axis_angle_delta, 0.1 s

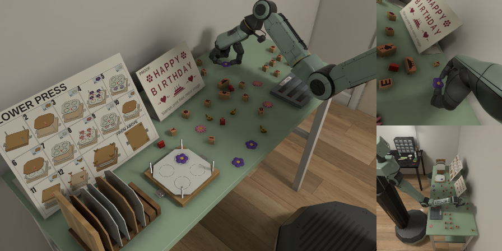R 729 37 31, 5 -2 -100, 70 71 2, 17, tips 22 31 129, 23 81 130, 8 53 82, -14 50 72. Base. Camera -67 930 823, 55 -47 -69, -66 -75 -1

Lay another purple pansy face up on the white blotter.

position: -2.0 1.9 1.5; rotation: -0.05 0.82 -0.58 1.7; gripper: 1.4; thumb: 0.0 0.2 -0.1; index: 0.0 -0.3 -0.1; middle: 0.0 0.0 0.0; ring: 0.0 0.0 0.0
